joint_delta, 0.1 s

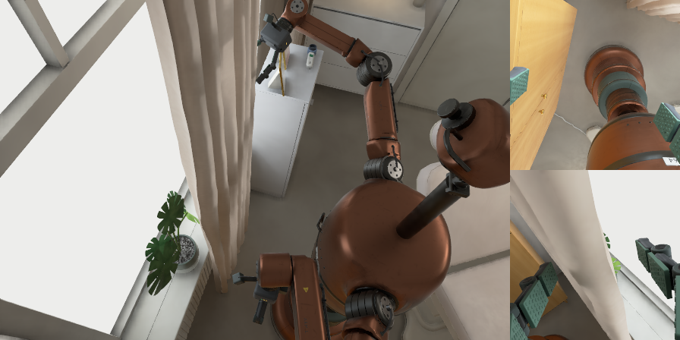R joints 114 92 -107 64 -13 80 -72, 592 -406 1556, 40 77 -50, 89 -45 1, 95. L joints 128 95 -88 142 132 -90 71, 329 262 1343, 0 0 -100, 0 -100 0, 138. Torso joints 557. Camera 343 486 2389, 11 -51 -85, -96 -29 5

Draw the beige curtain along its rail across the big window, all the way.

R478495501407500558480491 L501500501501501499501500
